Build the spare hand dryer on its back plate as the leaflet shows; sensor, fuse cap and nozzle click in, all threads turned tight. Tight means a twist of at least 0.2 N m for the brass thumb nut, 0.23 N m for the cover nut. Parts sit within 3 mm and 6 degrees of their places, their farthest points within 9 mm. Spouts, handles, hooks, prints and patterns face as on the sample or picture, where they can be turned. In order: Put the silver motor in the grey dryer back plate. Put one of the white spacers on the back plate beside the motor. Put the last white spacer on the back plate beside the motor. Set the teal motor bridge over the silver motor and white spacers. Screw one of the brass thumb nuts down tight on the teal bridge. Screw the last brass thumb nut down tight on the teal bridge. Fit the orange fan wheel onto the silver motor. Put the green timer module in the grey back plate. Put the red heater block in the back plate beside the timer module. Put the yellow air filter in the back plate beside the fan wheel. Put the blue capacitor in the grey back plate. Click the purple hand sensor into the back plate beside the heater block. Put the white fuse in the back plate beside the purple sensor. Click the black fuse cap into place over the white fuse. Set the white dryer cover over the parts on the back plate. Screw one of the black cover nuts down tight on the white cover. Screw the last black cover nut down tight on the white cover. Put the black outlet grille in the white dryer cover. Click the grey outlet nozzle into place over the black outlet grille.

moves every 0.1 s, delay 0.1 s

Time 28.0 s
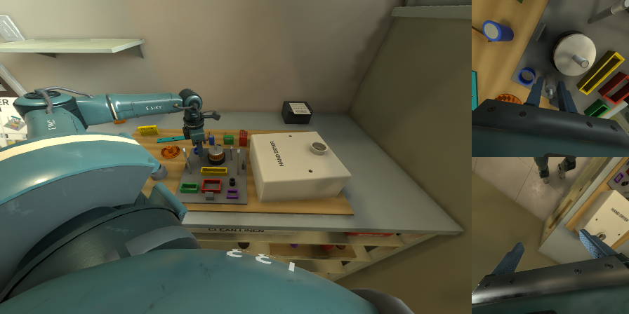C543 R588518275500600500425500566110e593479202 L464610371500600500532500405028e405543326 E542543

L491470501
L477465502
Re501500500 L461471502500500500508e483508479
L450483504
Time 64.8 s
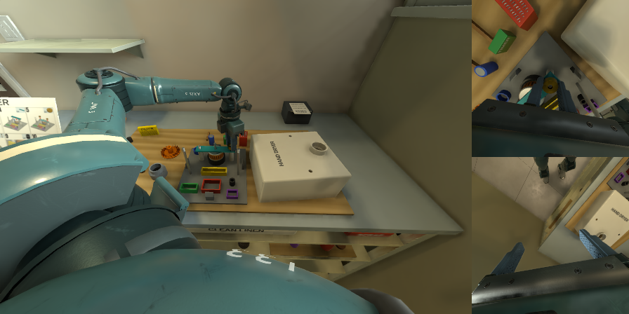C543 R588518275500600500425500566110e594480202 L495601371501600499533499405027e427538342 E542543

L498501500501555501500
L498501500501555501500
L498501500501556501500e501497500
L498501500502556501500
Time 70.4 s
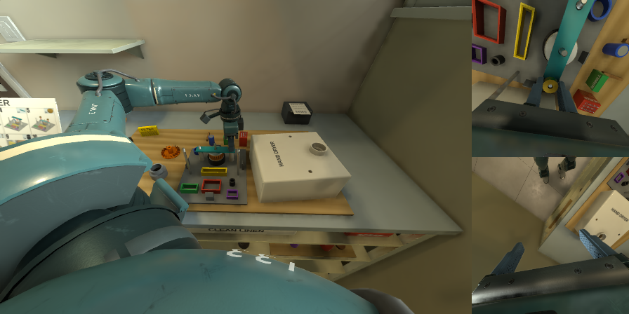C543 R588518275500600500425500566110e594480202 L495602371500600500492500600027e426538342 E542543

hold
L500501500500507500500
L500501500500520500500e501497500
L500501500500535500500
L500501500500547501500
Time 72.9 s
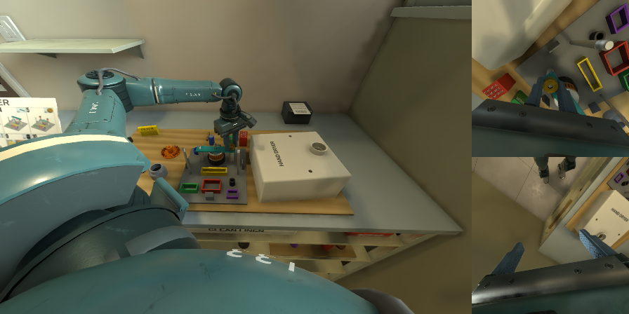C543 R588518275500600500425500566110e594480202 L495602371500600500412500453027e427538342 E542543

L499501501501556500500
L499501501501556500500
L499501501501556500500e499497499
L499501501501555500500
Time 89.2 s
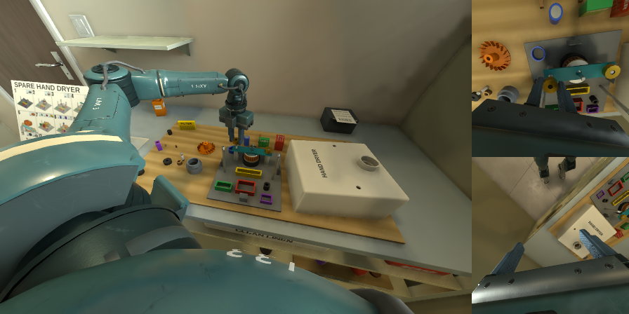C543 R588518275500600500425500566110e594480202 L500596372500600499585500448027e431535343 E542543

hold
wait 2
L500501501
L501503501
L501506501
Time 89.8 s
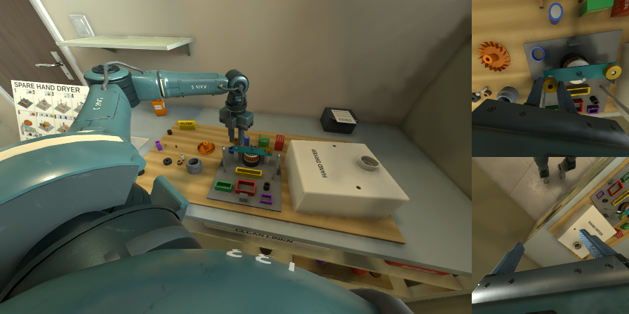C543 R588518275500600500425500566110e594480202 L500596372500600500585500448027e431535344 E542543

L501507500
L500507500
L500506500
L500507500
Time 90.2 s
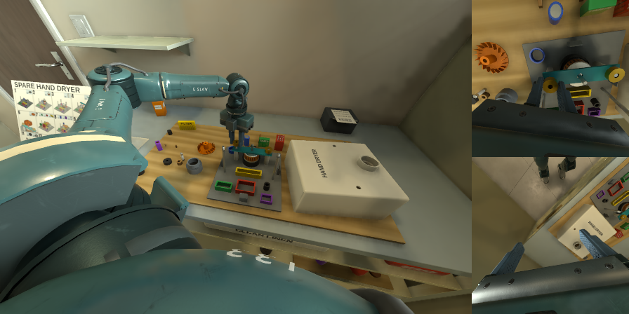C543 R588518275500600500425500566110e594480202 L500599372500600499585500448027e432536344 E542543

L500506500
L500504500
hold
hold
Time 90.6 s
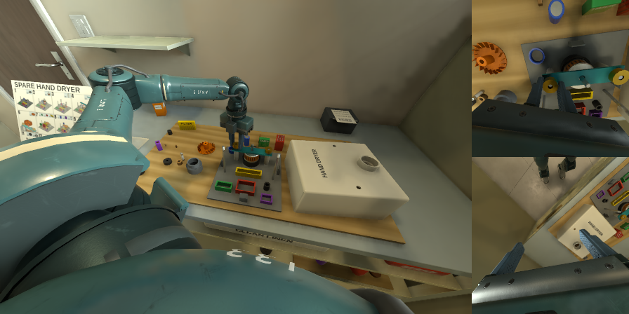C543 R588518275500600500425500566110e594480202 L500601372500600499585500448027e432537344 E542543

hold
L501501500500513500500
L501501500500527500500
L501501500500540500500
L501501500500549500500e500499500
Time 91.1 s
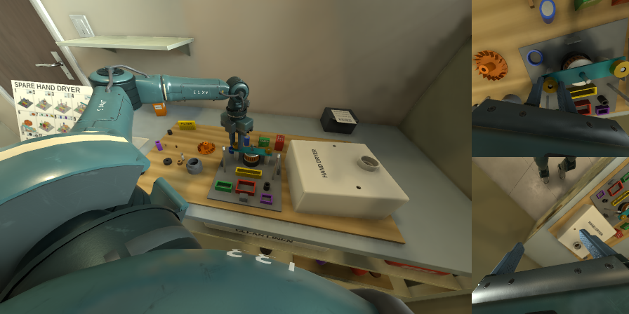C543 R588518275500600500425500566110e594480202 L500601372500600499574500433027e432537344 E542543

L500501500500553500500
L500501500501554500500
L501501500501554500500
L501501500501554500500e501498500
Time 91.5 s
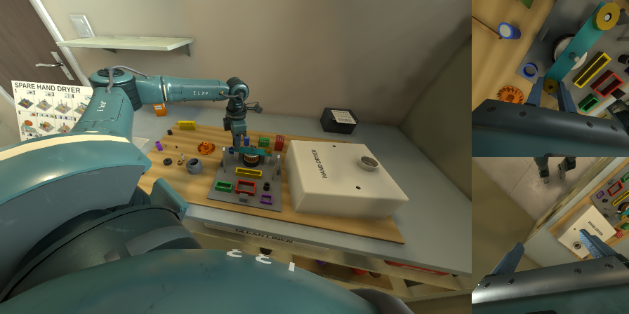C543 R588518275500600500425500566110e594480202 L500601372500600499501499400027e432538344 E542543

L501501500501554500500
L501501500501553500500
L501501500501553500500
L500501500501553500500
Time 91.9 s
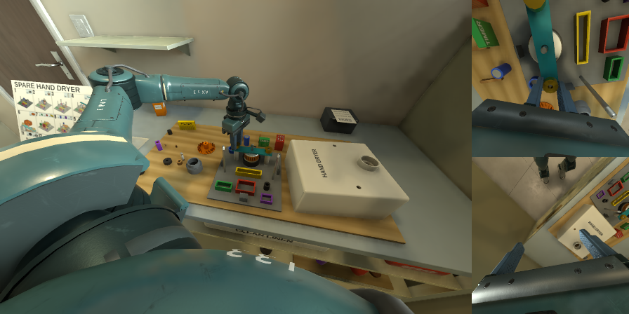C543 R588517275500600500425500566110e594480202 L500601372500600499430499428027e432537344 E542543

L500501500501554500500
L501501500501554500500e500499500
L501501500501553500500
L501501500501553500500
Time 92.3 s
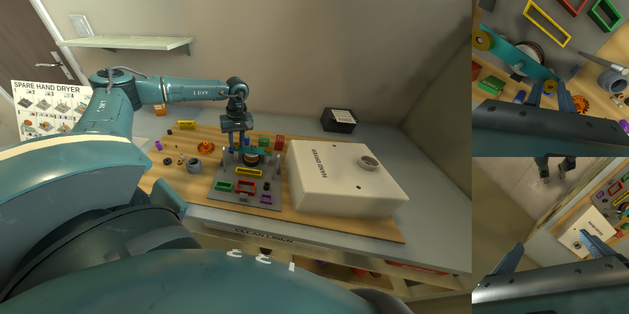C543 R588518275500600500425500566110e594480202 L500601372500600500400500498027e432537344 E542543

L500501500501553500500
L500501500501552500500
L500501500501545500500e501498500
L500501500501535500500
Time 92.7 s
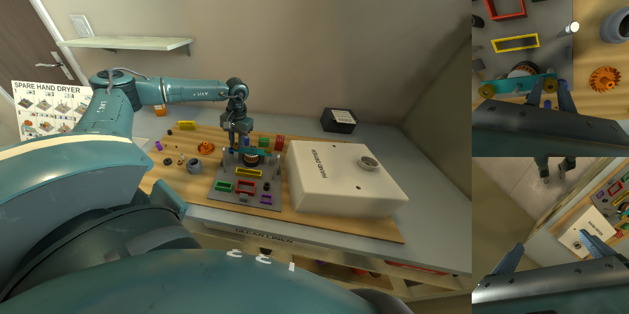C543 R588518275500600500425500566110e594480202 L500601372500600500426500567027e431538344 E542543

L500501500501520500500
hold
hold
hold
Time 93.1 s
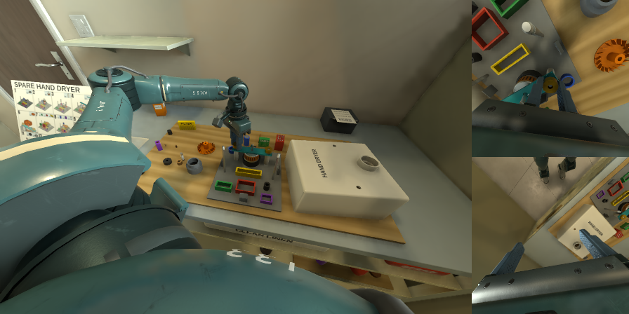C543 R588517275500600500425500566110e594480202 L500601372500600500444500583027e431537344 E542543

L500501500500500500510
L500501500500500500508
hold
L500500500
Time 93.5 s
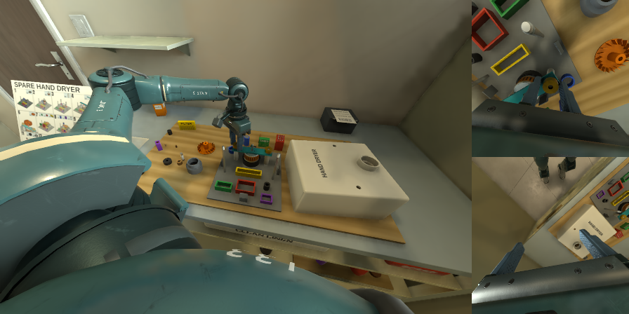C543 R588517275500600500425500566110e594480202 L500601372500600500445500583035e431537344 E542543

L500500500501492500500
L500500500500479500500
L500500500500465500500
L500500500500454500500
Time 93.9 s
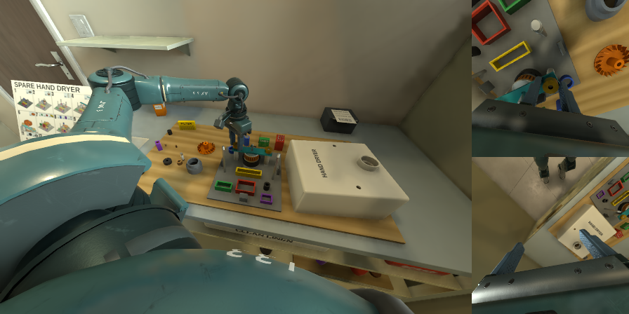C543 R588517275500600500425500566110e594480202 L500601372500600500429500570035e431537344 E542543

L500499500500448500500
L500499500500445499500e501496500
L500500500500444499500
L500500500500444499500
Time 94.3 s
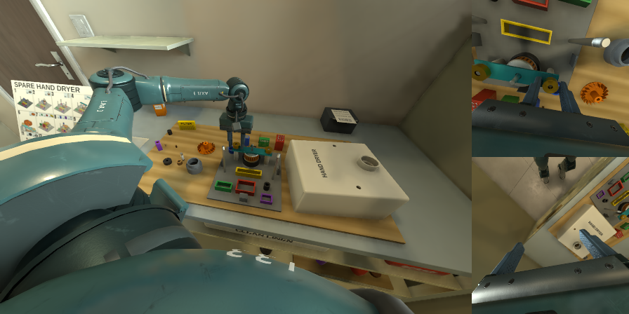C543 R588517275500600500425500566110e594480202 L500601372500600501400500502035e431537344 E542543

L500500500499444500500
L500500500499444500500
L500500500500445500500
L500500500500445500500e501496500
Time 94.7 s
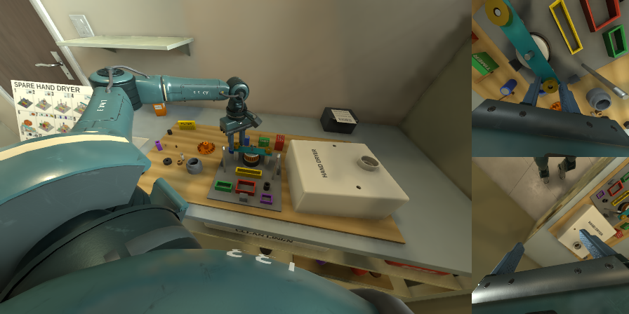C543 R588517275500600500425500566110e594480202 L500601372499600500430499429035e432537344 E542543

L500500500500444499500
L500499500500444499500
L500500500500444500500
L500500500500444500500
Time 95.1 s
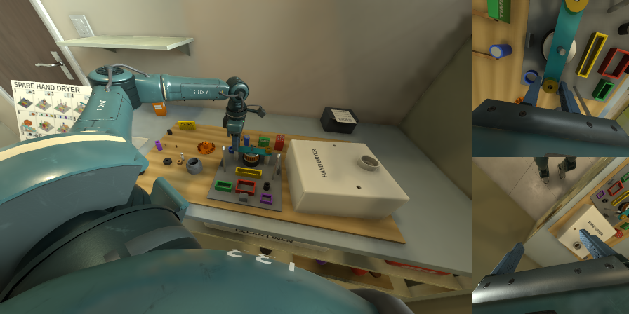C543 R588517275500600500425500566110e594480202 L500601372500600500493500400035e431536344 E542543

L500500500500444500500
L500500500500445500500e500499500
L500500500500445500500
L500499500500444499500
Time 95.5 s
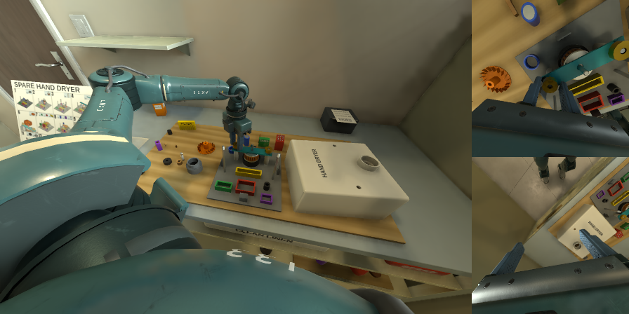C543 R588518275500600500425500566110e594480202 L500601372500600500575500433035e432537344 E542543

L500500500500444499500e498498499
L500500500500445500500
L501500500499445500500
L500500500499444500500
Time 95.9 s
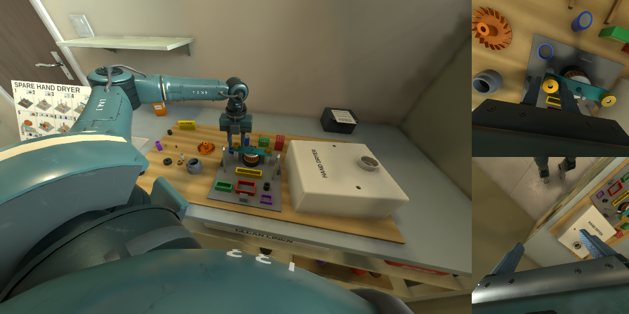C543 R588518275500600500425500566110e594480202 L500601372500600500600500508035e432537344 E542543

L500500500500444500500
L500500500500444500500e498498499
L500500500500445499500
L500499500500445499500
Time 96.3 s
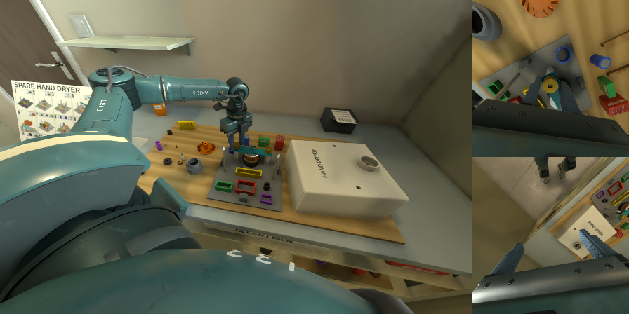C543 R588518275500600500425500566110e594480202 L500601372500600500570500572035e431537344 E542543

L500500500500449500500
L500500500500457500500e501496500
L500500500500471500482
L500500500500487500500
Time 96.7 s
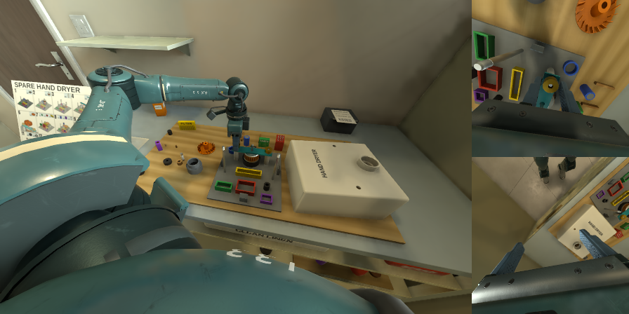C543 R588518275500600500425500566110e594480202 L500601372500600501499499600035e431536344 E542543

hold
L500501500
hold
hold
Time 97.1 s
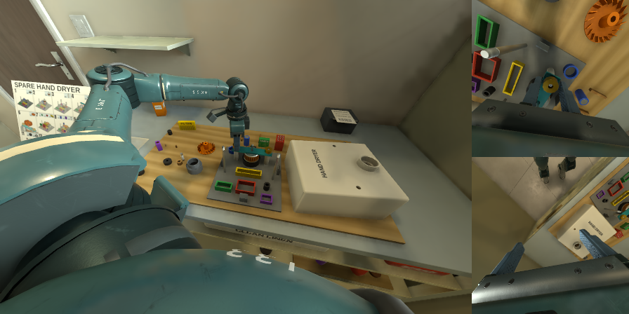C543 R588518275500600500425500566110e594480202 L500601372500600501493499600028e431536344 E542543

L500500500500507500500
L500500500500520500500
L500500500500535500500
L500500500500547500500
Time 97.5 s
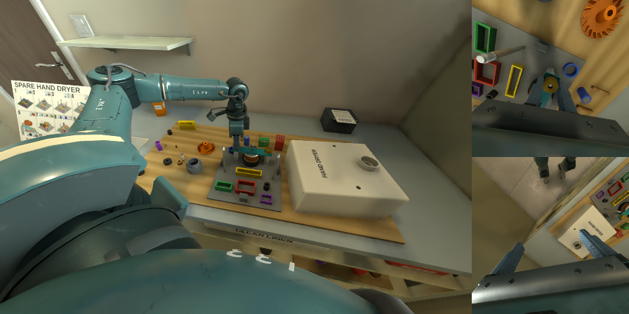C543 R588518275500600500425500566110e594480202 L500601372501600500513499599027e431536344 E542543

L500500500500553500500
L500500500500555501500
L500500500500555501500e501497500
L500500500500556501500
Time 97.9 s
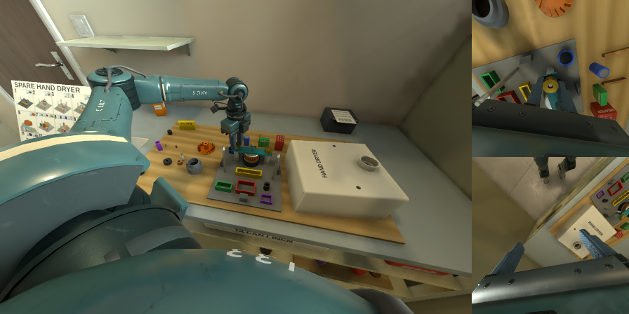C543 R588518275500600500425500566110e594480202 L500601372501600500578500563027e431536344 E542543

L500500500501556501500
L500500500501556501500
L500500500501556501500
L500500500501556500500
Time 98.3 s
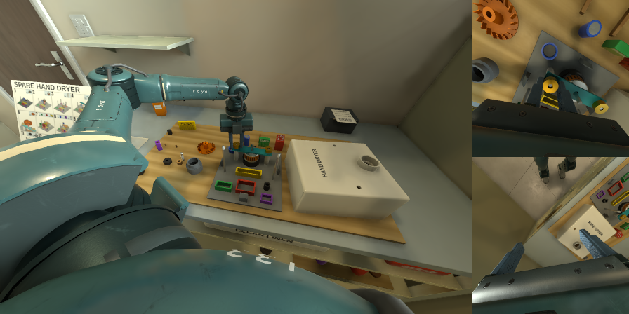C543 R588517275500600500425500566110e594480202 L500601372500600499599499487027e431537344 E542543

L500500500501556501500e500499500
L501500500501556501500
L501500500501556500500
L501500500501556500500
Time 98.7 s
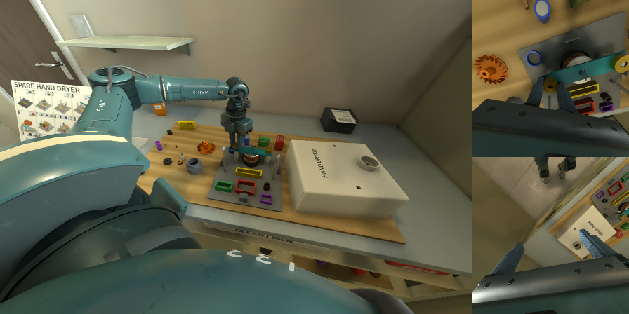C543 R588518275500600500425500566110e594480202 L500601372500600499558499419027e432537344 E542543

L501500500501556500500e501497500
L501500500501556500500
L501500500501556500500
L501500500501556500500
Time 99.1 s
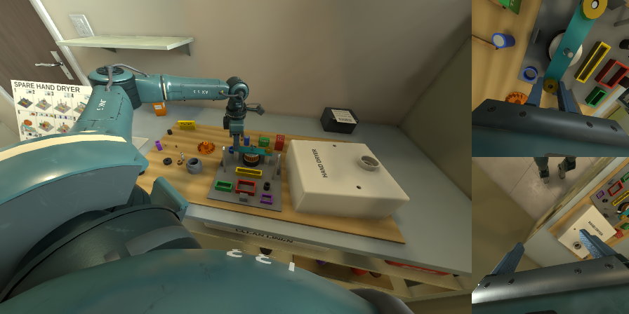C543 R588517275500600500425500566110e594480202 L500601372500600499481499402027e432537344 E542543

L501500500501555500500
L501500500501556500500
L501500500501556500500e500499500
L501500499501556500500
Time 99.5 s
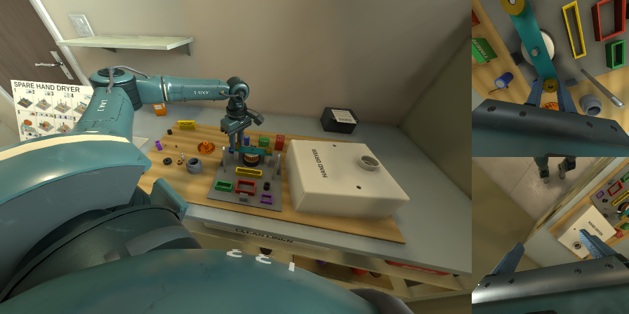C543 R588517275500600500425500566110e594479202 L500601372499600499416499446027e432537344 E542543

L501500499501556499500
L501500499501556499500
L501500499501556500500e498499499
L500500499500556500500
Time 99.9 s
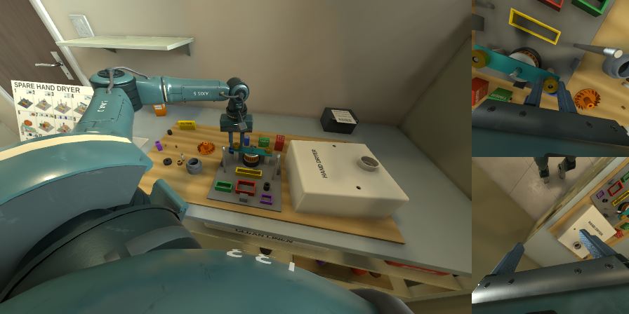C543 R588518275500600500425500566110e594480202 L500602372499600500401499514027e432538344 E542543

L500500499500551500500
L500500499500542500500
L500500499500528500500
L500500499500513500500
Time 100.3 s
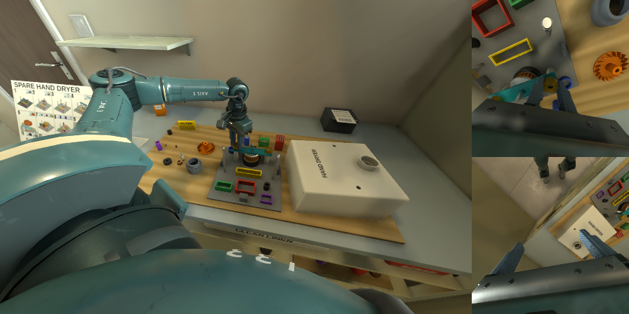C543 R588518275500600500425500566110e594480202 L500601372500600500439500579027e431538344 E542543

hold
hold
L500500500500500500510
L500500500500500500508
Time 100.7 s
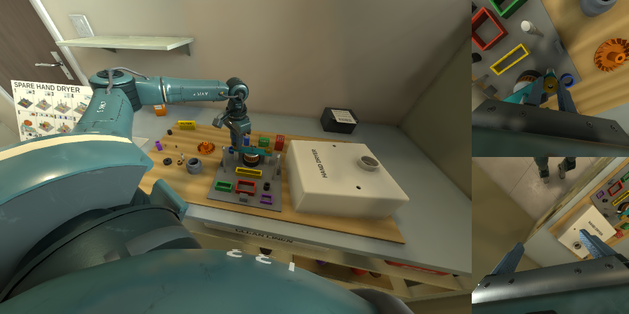C543 R588518275500600500425500566110e594480202 L500601372500600500445500583027e431538344 E542543

L500500500
hold
L500500500500497500500
L500500500500486500500
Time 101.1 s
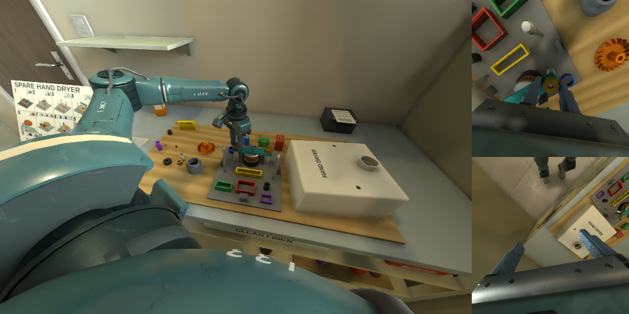C543 R588518275500600500425500566110e594480202 L500602372500600500445500584035e431538344 E542543

L500500500500473500500e501496500
L500500500500459500500
L500500500500449499500
L500500500500445499500
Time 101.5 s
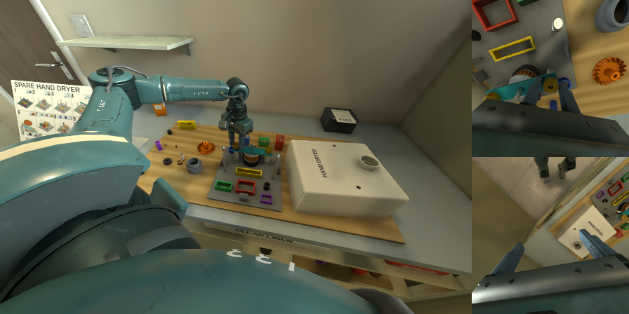C543 R588517275500600500425500566110e594480202 L500601372500600500414500550035e431537344 E542543

L499500500500445500500
L500500500500445500500
L500500500500444500500e501496500
L500500500500444499500
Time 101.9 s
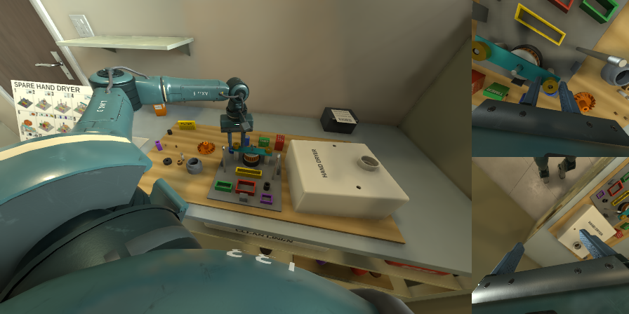C543 R588517275500600500425500566110e594480202 L500601372499600501404500473035e432537344 E542543

L500499500500444499500
L500500500499444499500
L500500500499444500500
L500500500500445500500
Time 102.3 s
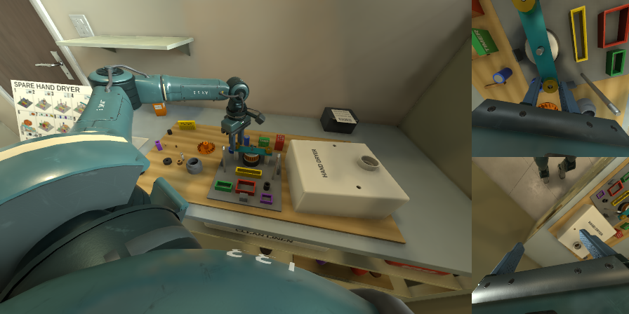C543 R588517275500600500425500566110e594480202 L500601372500600500454500411035e432537344 E542543

L500500500500445500500e500498500
L500500500500444500500
L500500500500444500500
L500500500500445500500
